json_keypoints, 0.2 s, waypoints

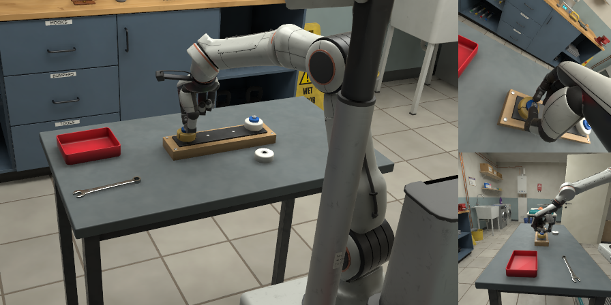R 683 129 69, -1 1 -100, 98 -19 -1, 3, tips 25 49 155, 26 85 156, 9 61 105, -14 57 94, -30 56 85. Camera -654 622 791, 79 -37 -49, -39 -92 6
{"arm": {"points": [684.5, 128.4, 189.3, 671.9, 131.6, 69.4, 694.7, 127.0, 69.2], "thumb": [25.0, 48.7, 154.9], "index": [25.6, 84.8, 156.4], "middle": [8.8, 61.5, 105.2], "ring": [-13.9, 57.2, 93.7], "little": [-30.4, 55.5, 84.6]}}

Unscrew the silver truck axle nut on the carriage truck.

{"arm": {"points": [684.3, 129.7, 189.3, 673.4, 134.8, 69.4, 693.2, 123.8, 69.3], "thumb": [24.9, 48.5, 154.9], "index": [25.6, 84.0, 156.2], "middle": [8.4, 61.5, 104.0], "little": [-30.1, 56.0, 83.0]}}
